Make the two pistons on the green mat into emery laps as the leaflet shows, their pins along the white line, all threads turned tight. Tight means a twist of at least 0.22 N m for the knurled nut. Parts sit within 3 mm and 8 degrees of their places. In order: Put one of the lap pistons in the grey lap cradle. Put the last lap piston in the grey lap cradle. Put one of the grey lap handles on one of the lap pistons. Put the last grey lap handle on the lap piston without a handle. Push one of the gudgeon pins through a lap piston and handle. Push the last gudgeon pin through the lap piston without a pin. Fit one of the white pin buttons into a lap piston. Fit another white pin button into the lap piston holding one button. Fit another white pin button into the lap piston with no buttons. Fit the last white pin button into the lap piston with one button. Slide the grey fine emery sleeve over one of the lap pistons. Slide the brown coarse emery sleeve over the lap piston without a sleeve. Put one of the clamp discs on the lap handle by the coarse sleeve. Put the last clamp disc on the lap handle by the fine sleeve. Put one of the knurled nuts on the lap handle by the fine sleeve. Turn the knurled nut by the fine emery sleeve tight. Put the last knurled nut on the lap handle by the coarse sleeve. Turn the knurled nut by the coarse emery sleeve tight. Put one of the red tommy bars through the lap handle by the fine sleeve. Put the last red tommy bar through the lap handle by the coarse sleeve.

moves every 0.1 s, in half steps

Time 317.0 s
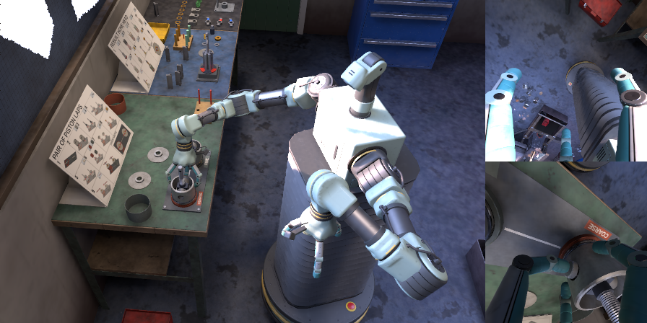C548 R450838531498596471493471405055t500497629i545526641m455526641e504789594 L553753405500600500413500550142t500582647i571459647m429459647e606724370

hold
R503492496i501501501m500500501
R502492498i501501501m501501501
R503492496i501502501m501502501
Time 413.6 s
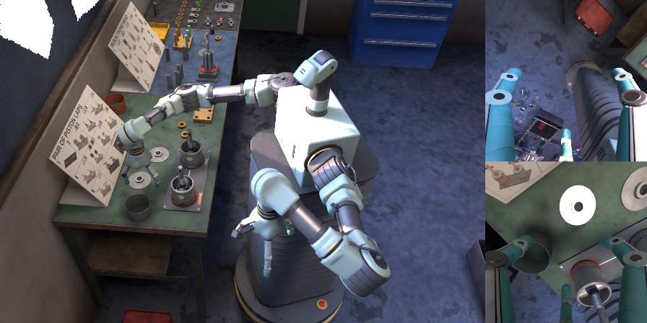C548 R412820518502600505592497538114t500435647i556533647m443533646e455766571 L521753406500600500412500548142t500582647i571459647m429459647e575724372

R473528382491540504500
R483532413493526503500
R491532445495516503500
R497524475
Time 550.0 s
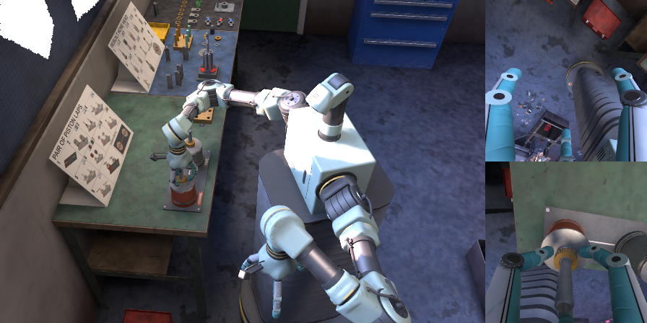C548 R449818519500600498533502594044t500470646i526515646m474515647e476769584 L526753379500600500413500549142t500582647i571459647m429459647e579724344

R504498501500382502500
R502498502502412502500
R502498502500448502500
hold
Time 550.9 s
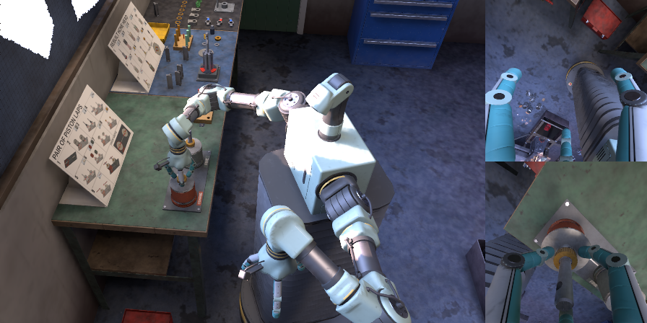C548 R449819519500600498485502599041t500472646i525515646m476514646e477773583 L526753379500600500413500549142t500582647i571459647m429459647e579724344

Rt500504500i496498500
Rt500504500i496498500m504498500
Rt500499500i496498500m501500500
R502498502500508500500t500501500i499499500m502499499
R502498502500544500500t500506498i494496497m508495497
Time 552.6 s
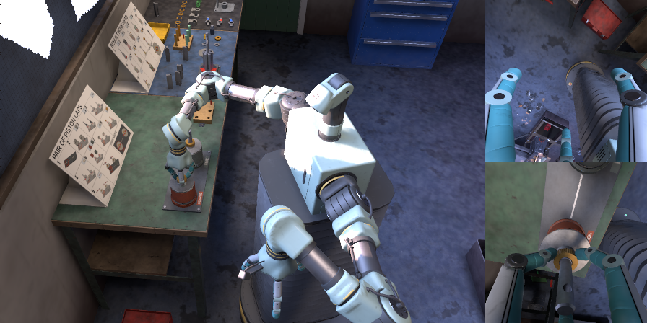C548 R449819519500600498590499456032t500475646i520512646m479512646e475759585 L526753379500600500413500549142t500582647i571459647m429459647e579724344

R502498502500640498500
R502498502500642498500
R502498502500642498500
R502498502498642498500
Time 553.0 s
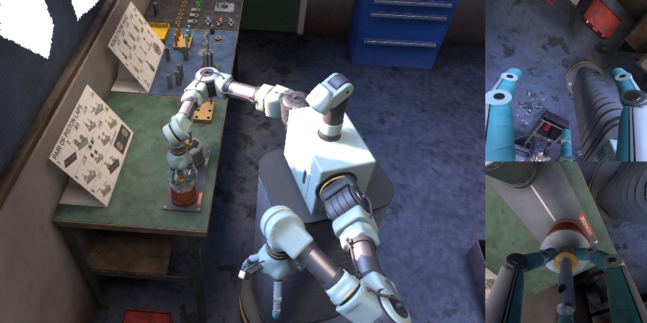C548 R449819519500600499530499405032t500475646i520512646m479512646e474756585 L526753379500600500413500549142t500582647i571459647m429459647e579724344

R502498502498640498500
R502498502498640498500
R502498502500642498500
R502498502500642498500
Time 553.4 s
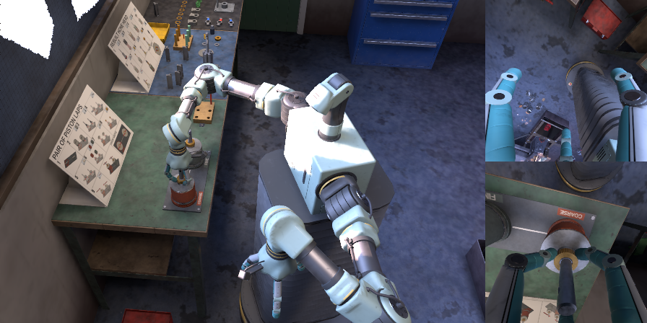C548 R449819519500600499453499412032t500476646i521513646m479512646e474751585 L526753379500600500413500549142t500582647i571459647m429459647e579724344

R502498502500642498500
R502496502498640498500
R502496502498640498500
R504498503498640498500
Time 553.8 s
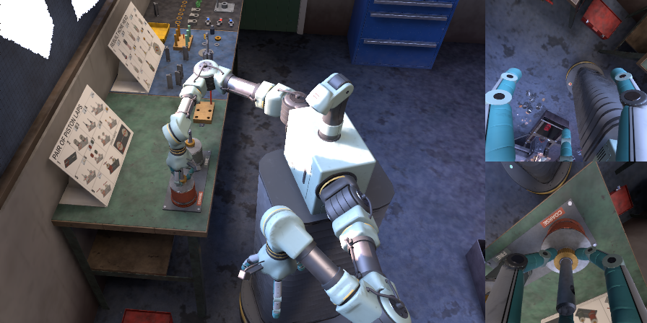C548 R449819519500600499404500473032t500475646i521512646m480512646e473747585 L526753379500600500413500549142t500582647i571459647m429459647e579724344

R504498503500642498500
R504498503500642498500e496482491
R502498500500638498500m515488492
R502498502498626500500
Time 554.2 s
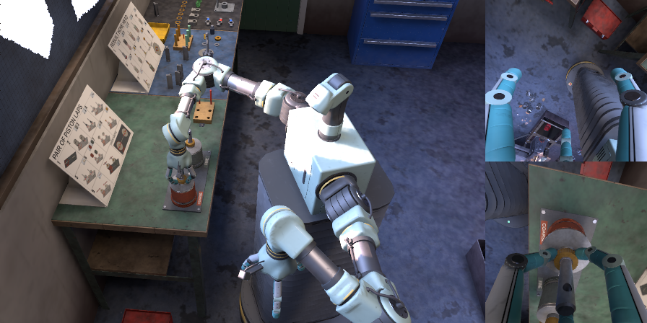C548 R449819519500600499413501550032t500475646i521512646m480512646e473743584 L526753379500600500413500549142t500582647i571459647m429459647e579724344

R502496502498606500500
R504496503500570500500
R502498500500538500500
R502498500500514500500
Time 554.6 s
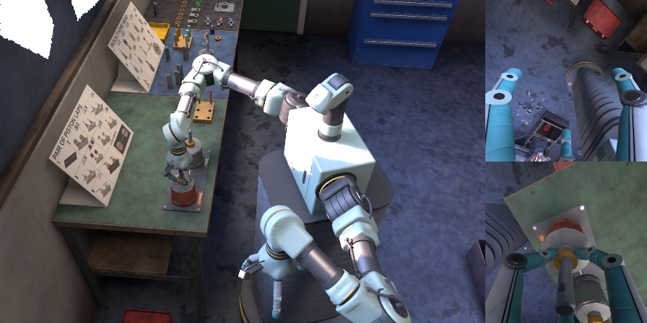C548 R449819519500600499446501584032t500475646i521512646m480512646e473741583 L526753379500600500413500549142t500582647i571459647m429459647e579724344

hold
hold
R502496502t500509497i488494495m511491495
R502494502t500503499i496498499m504497499
Rt500499500i501500500m499500500
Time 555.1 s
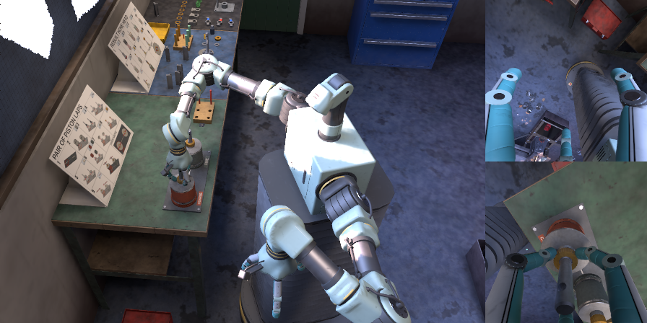C548 R449819519500600499447501585034t500474646i522512646m479512647e473741583 L526753379500600500413500549142t500582647i571459647m429459647e579724344

R502496500500492500500t500498500i502501500m498501500
R502496500500458500500t500497500i502502500m497501500
R502496500500416502500i502502500m498501500
R502498502500386502500t500499500
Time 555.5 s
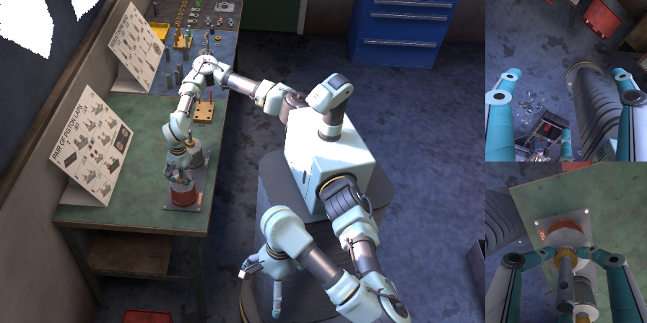C548 R449819519500600499426501567040t500471646i524514646m476513647e473742583 L526753379500600500413500549142t500582647i571459647m429459647e579724344

R504498503500372502500i502501500m497502500
R502498502500368502500t500499500
R502498500500366502500
R502498500500366502500
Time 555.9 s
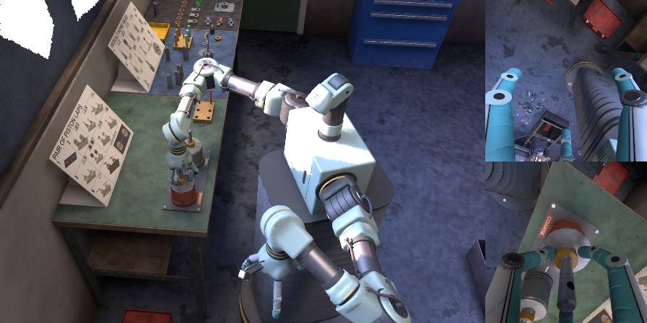C548 R449819519500600498400500499044t500470646i526515646m474515647e473745585 L526753379500600500413500549142t500582647i571459647m429459647e579724344

R502498502502366502500i501500500
R502498502500366502500
R502498502500366502500
R502498502500366502500
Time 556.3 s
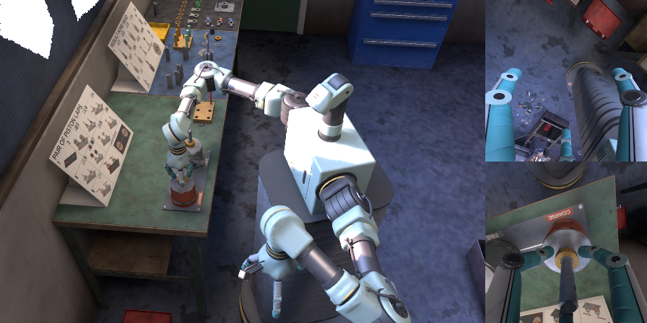C548 R449819519500600498429499430044t500470646i526515647m474515647e474749585 L526753379500600500413500549142t500582647i571459647m429459647e579724344

R502498500500366502500
R502498500500366502500
R502498500500366502500
R502498502499364504500
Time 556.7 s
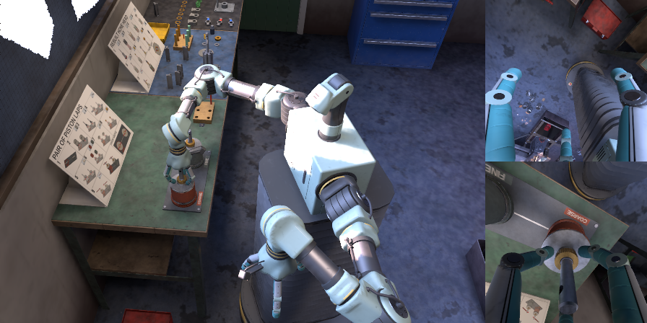C548 R449819519500600498487498401045t500470646i526515647m474515647e474753585 L526753379500600500413500549142t500582647i571459647m429459647e579724344

R502498502499364504500
R502498502500366502500
R502498502502368502500
R502498500502382502500e500530492
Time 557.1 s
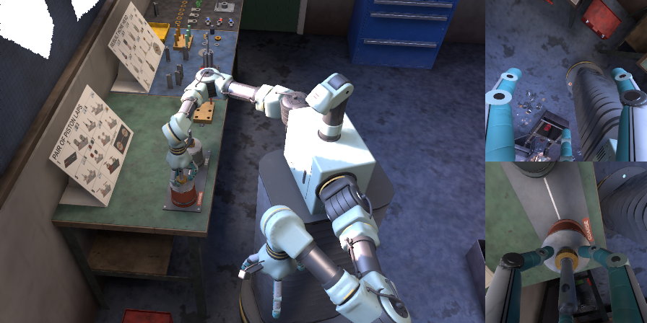C548 R449819519500600499567499426045t500470646i526515647m474515647e474757586 L526753379500600500413500549142t500582647i571459647m429459647e579724344

R502498500500400502500
R502498500500434502500
R502498502500464502500
hold
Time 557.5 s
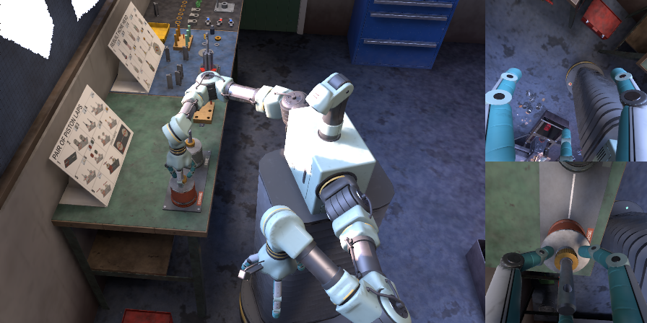C548 R449819519500600498589499455045t500470646i526515647m474515647e475760585 L526753379500600500413500549142t500582647i571459647m429459647e579724344

hold
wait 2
Rt500505500i496498500m505497500
R502500500
Rt500505500i496498500m505497500
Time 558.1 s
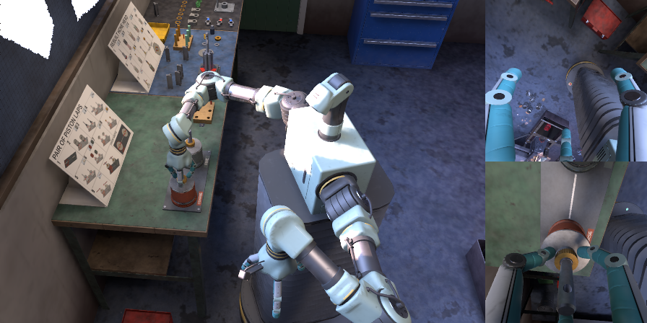C548 R449819519500600498590500455038t500474646i524514647m476513647e475760585 L526753379500600500413500549142t500582647i571459647m429459647e579724344

Rt500505500i496498500m501500499
Rt500499500i496498500
R504498503500508500500t500502499i496498499m506497498
R504498503500544498500t500507497i491495496m512493496
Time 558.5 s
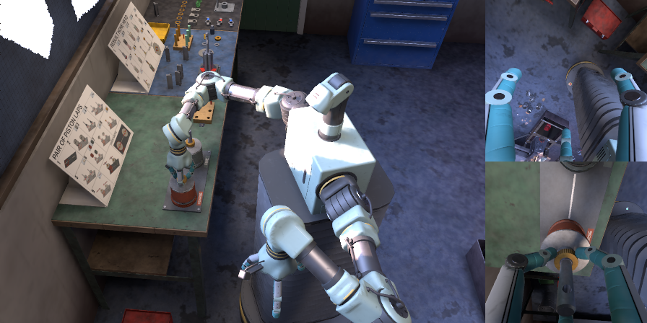C548 R449819519500600499588500453035t500475646i522512647m477513647e475760585 L526753379500600500413500549142t500582647i571459647m429459647e579724344

R502498502500586498500t500510497i489494495m514492495
R502498502500616498500t500509497
R502498502500630498500m512492495
R502498502498636498500i488496495m512491495
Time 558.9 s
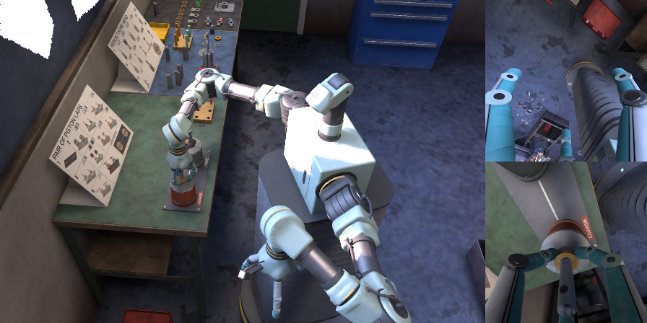C548 R449819519500600499552499415033t500476646i522511646m479513647e474757585 L526753379500600500413500549142t500582647i571459647m429459647e579724344

R502498502498634498500
R502498502500622500500t500509496i486495494m513490494
R502498502500602500500t500511496i485494493m515489493
R502498502500568500500t500509496i486495494m513490494
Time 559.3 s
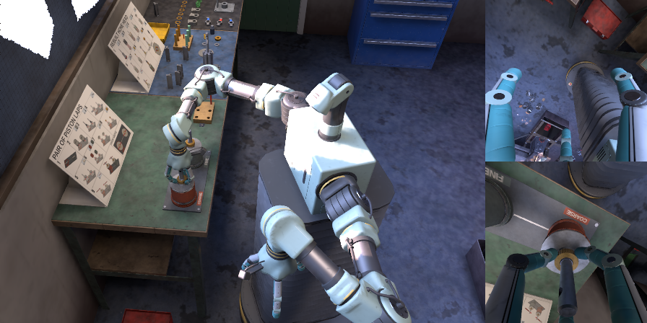C548 R449819519500600499484499401032t500477646i522511646m479513647e474753585 L526753379500600500413500549142t500582647i571459647m429459647e579724344

Rt500508497i488496495m511491495
R502498502500514500500
Ri487496495m511490495
hold
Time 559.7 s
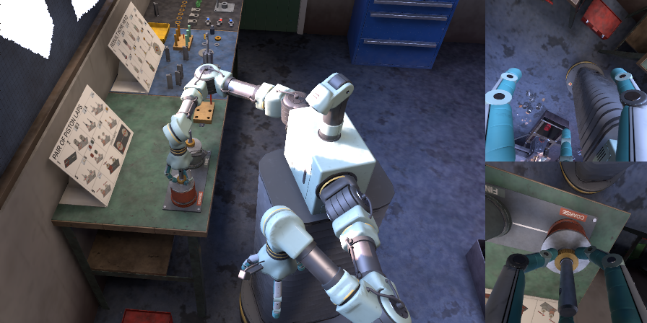C548 R449819519499600499469499405033t500477646i522512646m479513647e474753585 L526753379500600500413500549142t500582647i571459647m429459647e579724344

hold
R502498502500512500500t500512495i482493491m517487491
R500498502500524498500t500515493i479491489m520485489
R500498502498534498500i478491489
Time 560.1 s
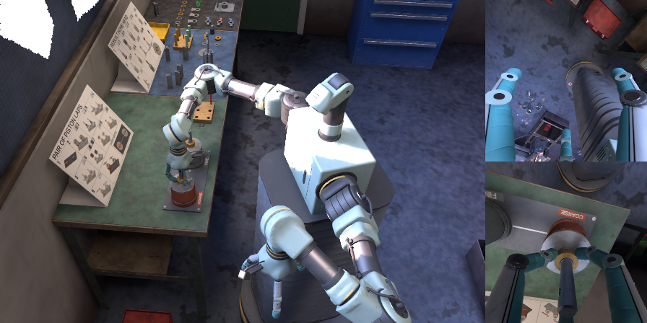C548 R449819519500600499462499408032t500477646i521512646m479512646e474752585 L526753379500600500413500549142t500582647i571459647m429459647e579724344

R502498502498536500500t500517492i476489487m523484486
R502498502500538500500t500515494i479491490m520486489
R502498502500538500500
R502498502500538500500t500516493i477490488m521485488
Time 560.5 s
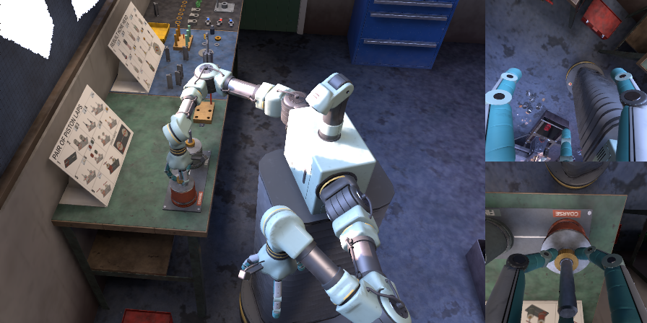C548 R449819519500600499445499416032t500477646i521512646m479512646e474751585 L526753379500600500413500549142t500582647i571459647m429459647e579724344

R502498502500538500500t500518492i475489486m524483486
R502498502500538500500t500515493i479491489m520485489
R502498502500538500500t500516493i477490488m521485488
R502498502498538500500t500518491i475489486m524483485
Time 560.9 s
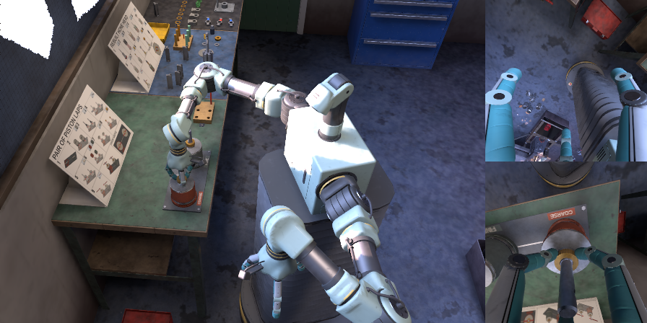C548 R449819519499600499426499432032t500477646i521512646m479512646e473750585 L526753379500600500413500549142t500582647i571459647m429459647e579724344

R502498502498538498500t500520490i472487484m527482483
R502498502498538498500t500521489i471487482m528481482
R502496502500538500500t500519491i473488485m525483485
R502496502500538500500t500520490i472488484m526482484
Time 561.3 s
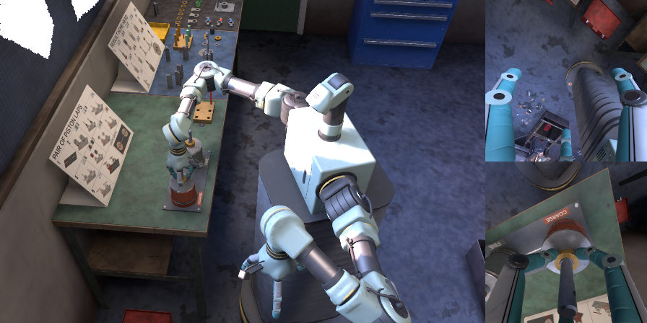C548 R449819519500600499415499447031t500477646i521512646m479512646e473749585 L526753379500600500413500549142t500582647i571459647m429459647e579724344

R502496502500538500500t500519491i473488485m524482485
R502498502500538500500t500514493i478492489m519485489
R502498502500538500500t500517492i476490487m521483487
R502498502500534500500t500519491i473488485m524482485
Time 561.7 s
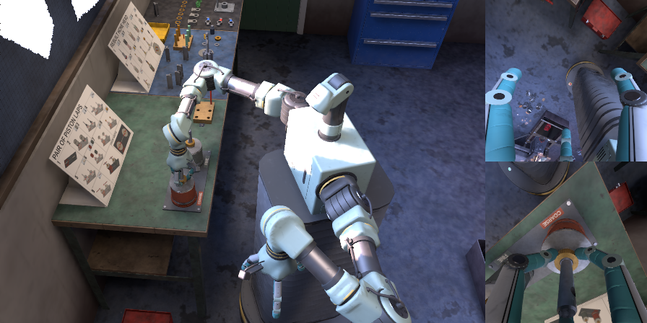C548 R449819519500600499405499469031t500477646i521512646m479512646e473748585 L526753379500600500413500549142t500582647i571459647m429459647e579724344

R502496502498528500500t500522489i471487482m527481482
R502496502498518500500
Rm526480483
R502496502500504500500i470489482m525480483
